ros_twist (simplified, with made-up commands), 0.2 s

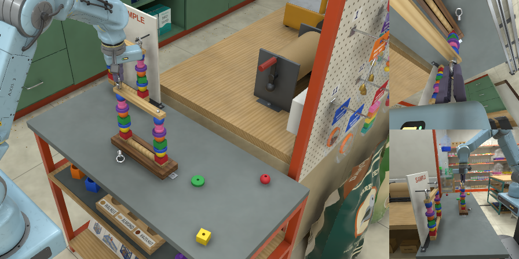R 557 109 271, 0 0 -100, -90 43 0, 5. Camera -66 -765 963, 57 51 -65, 68 -73 2

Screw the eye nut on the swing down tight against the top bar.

twist: {linear: {x: 0.005, y: 0.002, z: 0.000}, angular: {x: 0.00, y: -0.01, z: -1.99}}
gripper: {position: 0.000}
